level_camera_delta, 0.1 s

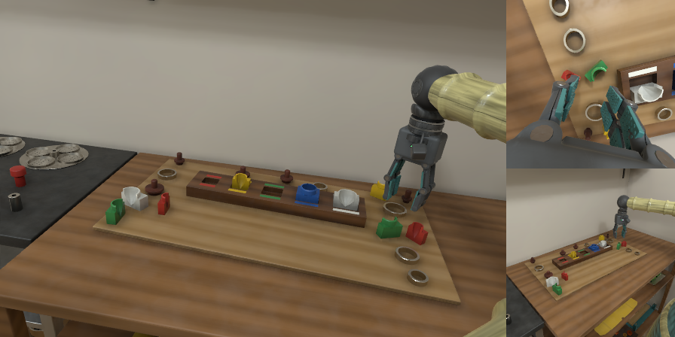R 357 358 690, 0 100 0, -72 -1 69, 50. Base. Camera 461, 3 42 91, 100 -7 0

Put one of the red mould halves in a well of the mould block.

R534512482500521499500 B500500500
